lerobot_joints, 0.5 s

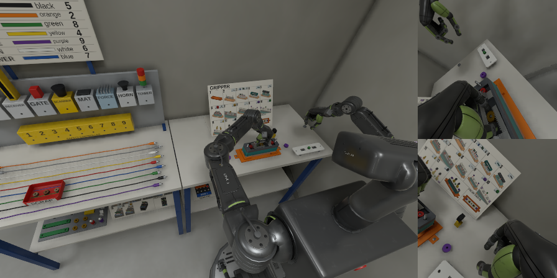R joints 61 69 -40 100 74 -78 15, 510 -383 177, -1 1 -100, 99 16 -1, 13, tips 15 27 124, 15 66 125, 7 44 74, -10 40 66, -21 39 59. L joints 82 1 -83 58 102 -62 -39, 522 -132 79, 0 1 -100, 0 100 1, 13, tips 15 -27 125, 15 -66 126, 7 -44 65, -10 -41 58, -21 -40 53. Torso joints 351. Base. Camera -38 390 815, 65 -24 -72, -28 -96 7
{"right_j1.pos": 60.8, "right_j2.pos": 69.1, "right_j3.pos": -40.2, "right_j4.pos": 100.3, "right_j5.pos": 74.0, "right_j6.pos": -78.1, "right_j7.pos": 15.1, "right_grip.pos": 13, "right_thumb_x.pos": 15.2, "right_thumb_y.pos": 27.5, "right_thumb_z.pos": 124.1, "right_index_x.pos": 15.0, "right_index_y.pos": 66.2, "right_index_z.pos": 125.2, "right_middle_x.pos": 6.5, "right_middle_y.pos": 43.7, "right_middle_z.pos": 74.1, "right_ring_x.pos": -9.7, "right_ring_y.pos": 39.8, "right_ring_z.pos": 65.7, "right_little_x.pos": -21.0, "right_little_y.pos": 38.8, "right_little_z.pos": 59.2, "left_j1.pos": 82.4, "left_j2.pos": 1.1, "left_j3.pos": -82.6, "left_j4.pos": 57.8, "left_j5.pos": 101.7, "left_j6.pos": -62.2, "left_j7.pos": -38.8, "left_grip.pos": 14, "left_thumb_x.pos": 14.7, "left_thumb_y.pos": -27.2, "left_thumb_z.pos": 124.7, "left_index_x.pos": 14.7, "left_index_y.pos": -66.0, "left_index_z.pos": 126.0, "left_middle_x.pos": 6.6, "left_middle_y.pos": -44.3, "left_middle_z.pos": 64.5, "left_ring_x.pos": -10.2, "left_ring_y.pos": -41.4, "left_ring_z.pos": 58.1, "left_little_x.pos": -21.5, "left_little_y.pos": -40.4, "left_little_z.pos": 52.7, "t1.pos": 350.9, "forward.pos": 0.0, "left.pos": 0.0, "turn_left.pos": 0.0}

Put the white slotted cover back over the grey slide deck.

{"right_j1.pos": 60.5, "right_j2.pos": 69.2, "right_j3.pos": -40.3, "right_j4.pos": 100.4, "right_j5.pos": 73.9, "right_j6.pos": -77.7, "right_j7.pos": 15.1, "right_grip.pos": 14, "right_thumb_x.pos": 15.2, "right_thumb_y.pos": 26.6, "right_thumb_z.pos": 124.6, "right_index_x.pos": 14.9, "right_index_y.pos": 66.5, "right_index_z.pos": 125.4, "right_middle_x.pos": 6.3, "right_middle_y.pos": 43.8, "right_middle_z.pos": 73.6, "right_ring_x.pos": -9.7, "right_ring_y.pos": 39.7, "right_ring_z.pos": 65.7, "right_little_x.pos": -21.4, "right_little_y.pos": 39.2, "right_little_z.pos": 58.8, "left_j1.pos": 84.6, "left_j2.pos": 1.2, "left_j3.pos": -82.5, "left_j4.pos": 58.3, "left_j5.pos": 103.0, "left_j6.pos": -63.3, "left_j7.pos": -37.8, "left_grip.pos": 13, "left_thumb_x.pos": 14.7, "left_thumb_y.pos": -28.1, "left_thumb_z.pos": 124.7, "left_index_x.pos": 14.5, "left_index_y.pos": -66.0, "left_index_z.pos": 126.0, "left_middle_x.pos": 6.6, "left_middle_y.pos": -44.3, "left_middle_z.pos": 66.9, "left_ring_x.pos": -10.2, "left_ring_y.pos": -41.4, "left_ring_z.pos": 60.1, "left_little_x.pos": -21.5, "left_little_y.pos": -40.4, "left_little_z.pos": 54.7, "t1.pos": 353.1, "forward.pos": 0.0, "left.pos": 0.0, "turn_left.pos": 0.0}
